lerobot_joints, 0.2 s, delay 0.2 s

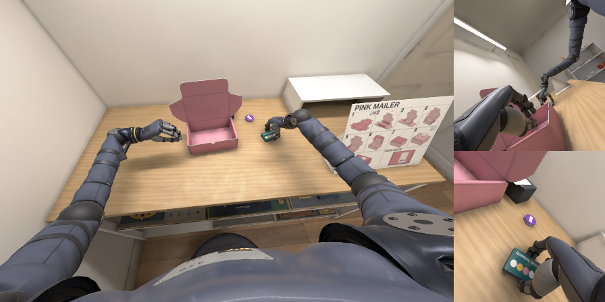R joints 29 43 -29 84 46 -57 6, 606 -336 816, 0 0 -100, 98 19 0, 46, tips 15 15 124, 24 76 125, 7 76 125, -10 40 59, -21 40 54. L joints 38 24 -22 57 120 -85 -91, 570 122 920, 1 -79 -62, -1 62 -79, 5, tips 15 -36 125, 23 -57 125, 6 -57 126, -10 -40 66, -21 -39 60. Torso joints 711. Base. Head -10 55. Camera 122 -13 1412, 57 -10 -81, -18 -98 0
{"right_j1.pos": 28.6, "right_j2.pos": 43.2, "right_j3.pos": -28.8, "right_j4.pos": 84.3, "right_j5.pos": 45.7, "right_j6.pos": -56.9, "right_j7.pos": 6.2, "right_grip.pos": 48, "right_thumb_x.pos": 14.8, "right_thumb_y.pos": 14.8, "right_thumb_z.pos": 124.4, "right_index_x.pos": 23.9, "right_index_y.pos": 75.9, "right_index_z.pos": 125.5, "right_middle_x.pos": 6.7, "right_middle_y.pos": 76.3, "right_middle_z.pos": 125.3, "right_ring_x.pos": -9.6, "right_ring_y.pos": 40.1, "right_ring_z.pos": 59.1, "right_little_x.pos": -21.3, "right_little_y.pos": 40.0, "right_little_z.pos": 53.7, "left_j1.pos": 37.8, "left_j2.pos": 23.7, "left_j3.pos": -22.1, "left_j4.pos": 56.9, "left_j5.pos": 120.5, "left_j6.pos": -85.1, "left_j7.pos": -91.0, "left_grip.pos": 5, "left_thumb_x.pos": 14.7, "left_thumb_y.pos": -36.4, "left_thumb_z.pos": 124.9, "left_index_x.pos": 23.3, "left_index_y.pos": -56.8, "left_index_z.pos": 125.5, "left_middle_x.pos": 5.9, "left_middle_y.pos": -56.6, "left_middle_z.pos": 125.6, "left_ring_x.pos": -10.0, "left_ring_y.pos": -40.2, "left_ring_z.pos": 66.3, "left_little_x.pos": -21.4, "left_little_y.pos": -39.3, "left_little_z.pos": 59.8, "t1.pos": 711.0, "forward.pos": 0.0, "left.pos": 0.0, "turn_left.pos": 0.0, "pan.pos": -10.1, "tilt.pos": 54.5}

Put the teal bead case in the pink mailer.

{"right_j1.pos": 29.0, "right_j2.pos": 48.9, "right_j3.pos": -25.7, "right_j4.pos": 97.1, "right_j5.pos": 48.2, "right_j6.pos": -66.5, "right_j7.pos": 12.0, "right_grip.pos": 33, "right_thumb_x.pos": 17.2, "right_thumb_y.pos": 42.2, "right_thumb_z.pos": 118.5, "right_index_x.pos": 22.6, "right_index_y.pos": 62.2, "right_index_z.pos": 123.2, "right_middle_x.pos": 6.2, "right_middle_y.pos": 62.4, "right_middle_z.pos": 121.5, "right_ring_x.pos": -9.6, "right_ring_y.pos": 41.7, "right_ring_z.pos": 55.9, "right_little_x.pos": -21.3, "right_little_y.pos": 41.1, "right_little_z.pos": 51.8, "left_j1.pos": 37.8, "left_j2.pos": 23.7, "left_j3.pos": -22.0, "left_j4.pos": 57.0, "left_j5.pos": 120.5, "left_j6.pos": -85.1, "left_j7.pos": -91.0, "left_grip.pos": 6, "left_thumb_x.pos": 15.4, "left_thumb_y.pos": -37.1, "left_thumb_z.pos": 124.3, "left_index_x.pos": 23.6, "left_index_y.pos": -56.9, "left_index_z.pos": 125.8, "left_middle_x.pos": 5.9, "left_middle_y.pos": -57.2, "left_middle_z.pos": 125.2, "left_ring_x.pos": -10.1, "left_ring_y.pos": -40.4, "left_ring_z.pos": 66.0, "left_little_x.pos": -21.1, "left_little_y.pos": -38.6, "left_little_z.pos": 59.9, "t1.pos": 711.0, "forward.pos": 0.0, "left.pos": 0.0, "turn_left.pos": 0.0, "pan.pos": -10.1, "tilt.pos": 54.5}
